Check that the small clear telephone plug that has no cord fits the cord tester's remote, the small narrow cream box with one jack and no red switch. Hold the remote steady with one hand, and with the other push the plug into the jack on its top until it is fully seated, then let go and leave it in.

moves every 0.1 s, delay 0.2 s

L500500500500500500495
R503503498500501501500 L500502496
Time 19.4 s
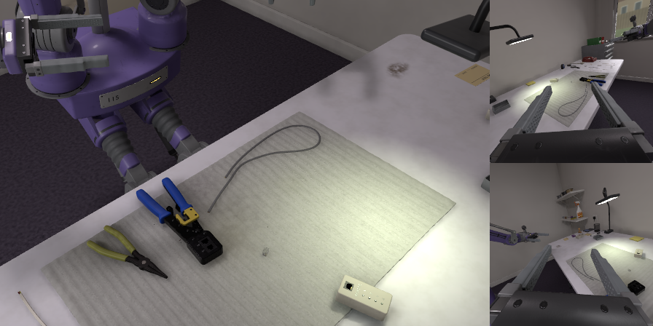C543 R441596426596507528525531408080e385558506 L524615503482507402402505518080e450557573

R508506494499503502497 L499504488501501500492
R518514486498507503500 L497509474502501500500
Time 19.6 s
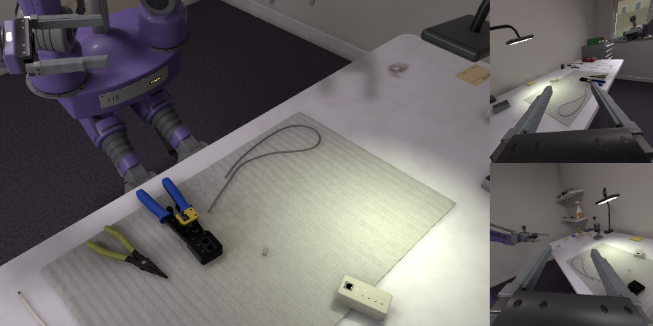C543 R442596426596507528524531408080e385558506 L524615503482507402402505518075e450557573

R528523477496511505500 L496515460503502499495
R534528472496513507500 L495518451504503499500
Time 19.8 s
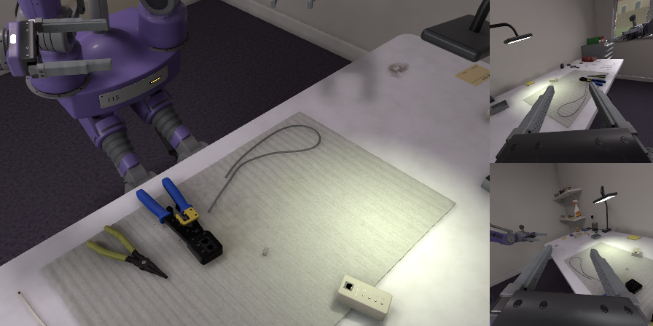C543 R444598424596509525521530407077e385558506 L523616499481508402402505519070e450557573

R537529470496514507500 L495520448505502499495
R537529470495515507500 L494520447505502499500
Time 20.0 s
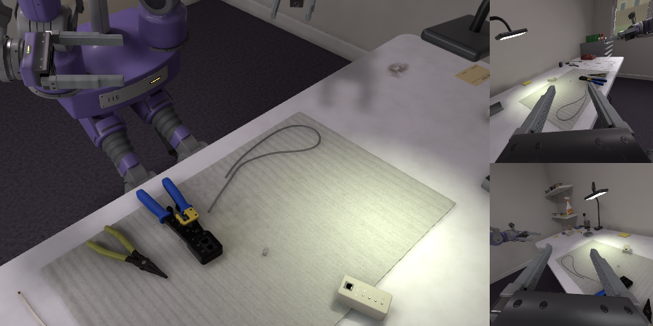C543 R451604418598514516512528405077e386558505 L522620490480510403402505521065e453557573

R536530470495515508496 L494519447505502499494
R536529470495515508500 L495519447504503499500
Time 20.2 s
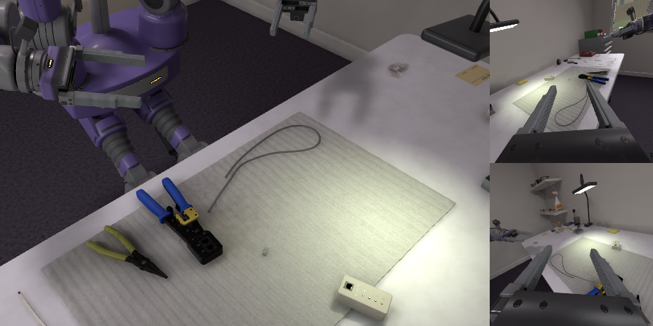C543 R459610412598519506501526403077e386559504 L521624478478514403403505523060e456558571

R536529470495515507500 L495520447504503499495
R536529470495514507500 L495520447505502500500
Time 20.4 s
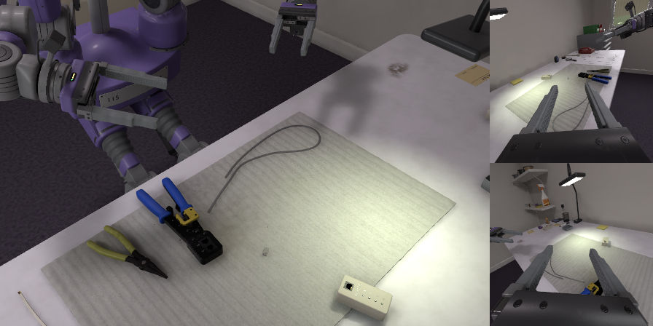C543 R467616406597524495489522403073e387559502 L520628467476517404403505525054e460560568

R536529470496514507497 L495519448505502500495
R536529471496515507500 L495519448505502499500
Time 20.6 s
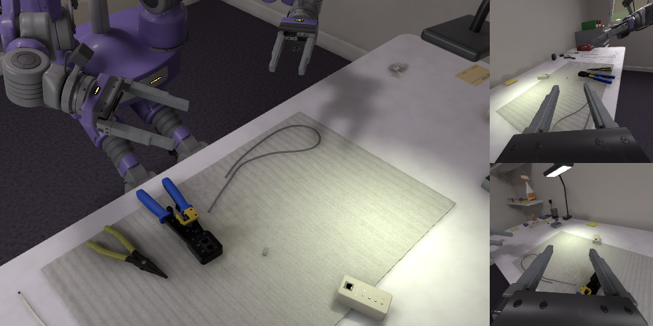C543 R474623399594529484478518404073e389560500 L518632455474520406404504528049e465562563

R536529471495515507500 L495520447504502499495
R534527472495514507500 L495519447504502499500
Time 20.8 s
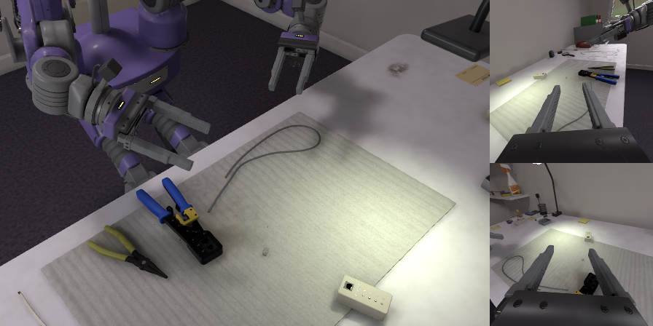C543 R482629393591533474468514406070e392562496 L517637444472523407405504530044e469565558

R531525474496513507500 L495519448505503499495
R524519480497510505500 L494519448505503499500
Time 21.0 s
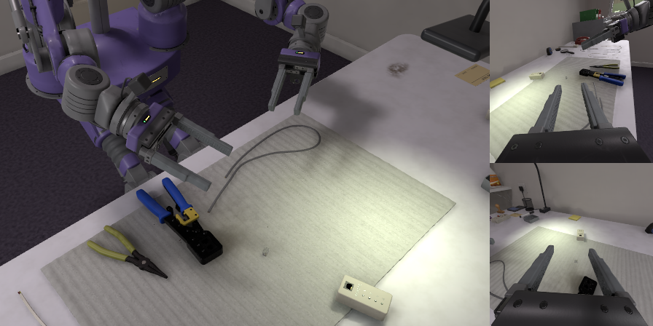C543 R490635387586536463458508410070e395564493 L516641432471526408405503531039e472569552

R516512487498506503500 L494520448504502499495
R508507494499504502500 L494519448504502499500
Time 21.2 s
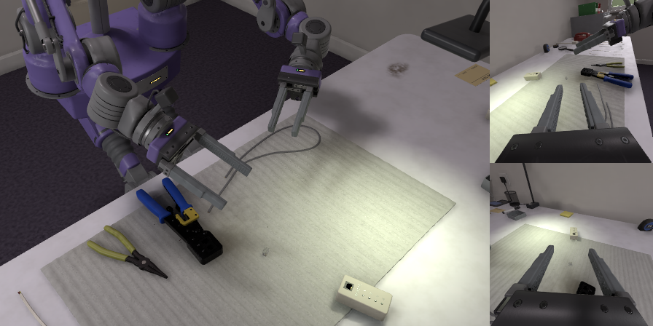C543 R496640382580539455450504414070e399567489 L515645421468530410406503534034e475574546

R503503498 L495519448504502499500
L495520448504502499500
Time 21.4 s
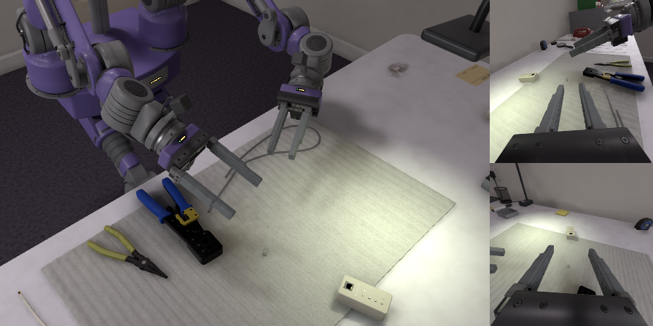C543 R499642379578540452447502415070e402569487 L513649410467533411407502536029e477580539

L494521449504502499500
L493522454504502499500
